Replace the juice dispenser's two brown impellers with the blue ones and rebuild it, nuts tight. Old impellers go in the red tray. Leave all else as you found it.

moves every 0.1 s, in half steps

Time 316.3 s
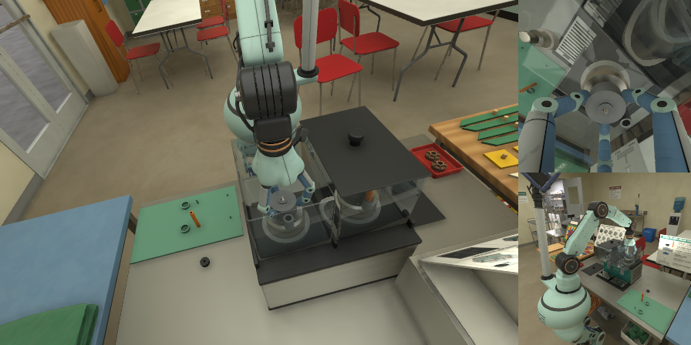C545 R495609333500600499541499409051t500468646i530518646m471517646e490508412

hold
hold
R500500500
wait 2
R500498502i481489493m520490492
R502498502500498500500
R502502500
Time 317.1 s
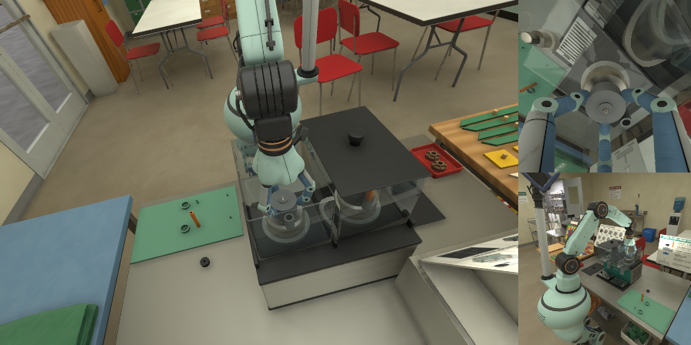C545 R495609334500600499541499409051t500468646i530517646m471517646e490508413

R500506500
R500508500
R500508500
R500510500
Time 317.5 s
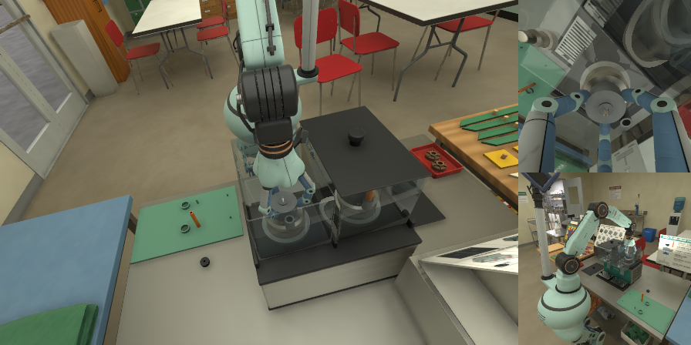C545 R495610333500600499542499409051t500468646i530517646m471517646e490509412

R500500500
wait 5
Rt500513496i482490494m518490494
R500502500t500506499i492496498m508495498
Rt500499500i501500500m499500500
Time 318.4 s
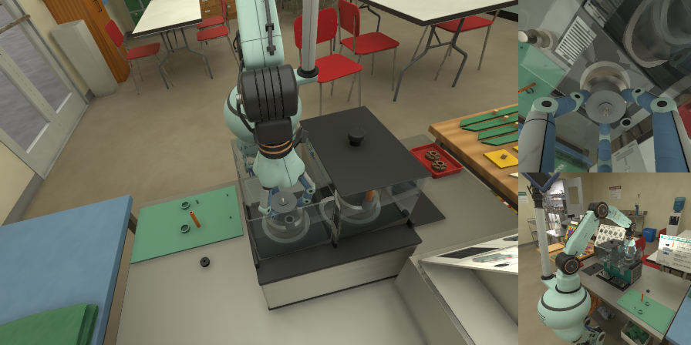C545 R495610333500600499542499409053t500467647i531518646m471517647e490509412

R500498500t500498500i502501500m498501500
R500478500t500496500i503502500m497502500
R500454500t500493500i505503500m495503500
R496430501i504502500
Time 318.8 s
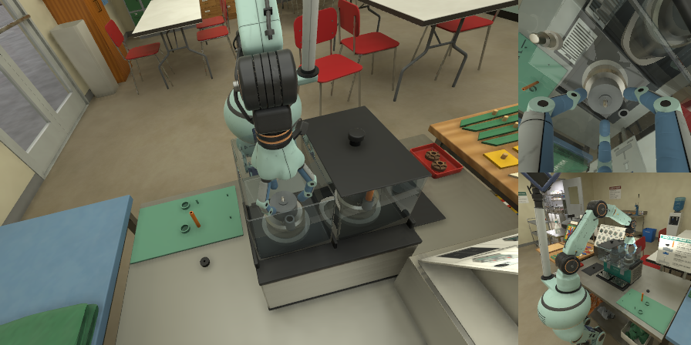C545 R495603334500600499542499409063t500461647i535520646m466520647e490507414

R488414502i501501500
R470404502t500499500m499500500
R449402500
R423422501
